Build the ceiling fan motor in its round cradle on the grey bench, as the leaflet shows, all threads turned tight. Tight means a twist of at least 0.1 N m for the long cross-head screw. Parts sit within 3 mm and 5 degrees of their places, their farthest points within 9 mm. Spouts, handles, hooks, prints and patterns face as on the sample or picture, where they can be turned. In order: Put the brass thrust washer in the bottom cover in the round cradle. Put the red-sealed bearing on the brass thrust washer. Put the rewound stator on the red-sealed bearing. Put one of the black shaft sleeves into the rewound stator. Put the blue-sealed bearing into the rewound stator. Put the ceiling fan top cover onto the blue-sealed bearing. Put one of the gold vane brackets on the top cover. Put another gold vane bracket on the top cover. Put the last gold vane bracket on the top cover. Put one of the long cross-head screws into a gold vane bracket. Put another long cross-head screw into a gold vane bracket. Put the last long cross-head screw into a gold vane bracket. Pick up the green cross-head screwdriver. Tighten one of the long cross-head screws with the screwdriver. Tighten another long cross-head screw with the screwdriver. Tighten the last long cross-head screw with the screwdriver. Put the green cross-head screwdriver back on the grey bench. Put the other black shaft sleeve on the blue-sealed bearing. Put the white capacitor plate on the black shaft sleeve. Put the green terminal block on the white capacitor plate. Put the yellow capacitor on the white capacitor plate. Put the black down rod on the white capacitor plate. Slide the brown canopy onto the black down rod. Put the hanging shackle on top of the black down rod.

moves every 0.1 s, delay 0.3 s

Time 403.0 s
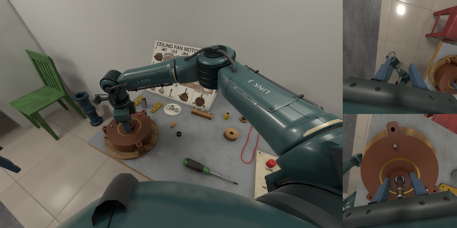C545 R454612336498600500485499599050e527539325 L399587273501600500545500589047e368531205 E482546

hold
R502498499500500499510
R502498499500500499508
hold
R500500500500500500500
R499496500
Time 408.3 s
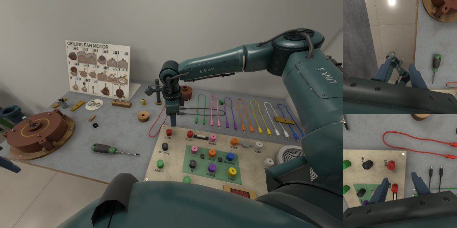C545 R501607342504600501496499600058e570532327 L399587273501600500545500589047e368531205 E482546

R524504503500502499500
R540506505500503499500
R550506506500503499484
R555505506500504498500
R556502506500504498500
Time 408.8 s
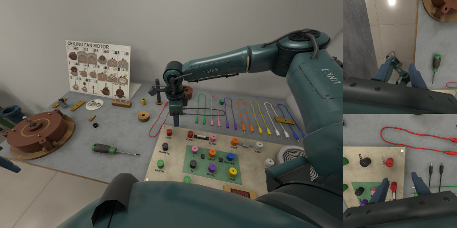C545 R506608343505600501498499600058e574532326 L399587273501600500545500589047e368531205 E482546

R556500506500504498500e539501477
R556500506499504498500e537501475
R556501507499504498500e534502474
R556502507500504498500e530504474
R555502507500504498500
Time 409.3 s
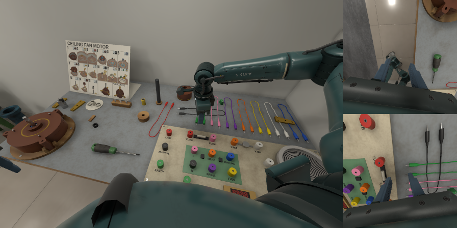C545 R537610347508600501505499600042e600534313 L399587273501600500545500589047e368531205 E482546

R556503506500504498500
R555503506500504498500
R555504506500504497500
R555504507499504497500
R556503507499504498500
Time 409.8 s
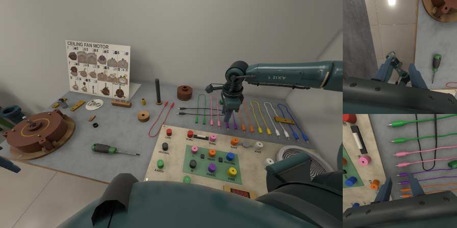C545 R564610350511599500512499599042e612536301 L399587273501600500545500589047e368531205 E482546

R555503506500504498500
R556503506500504498500
R556504507500504498500
R555503507500504498500
R555503506500504498500
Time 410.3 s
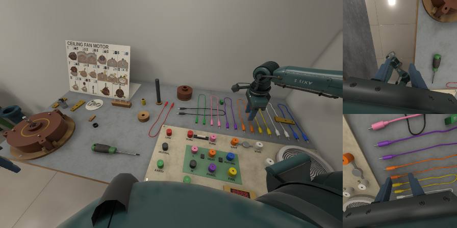C545 R594612353514599498519499598042e620539290 L399587273501600500545500589047e368531205 E482546

R556503506500504498500
R556504506500504498500
R554504506499503498500e496498510
R546508506499503498500e493498514
R535513505500502498500e492500515
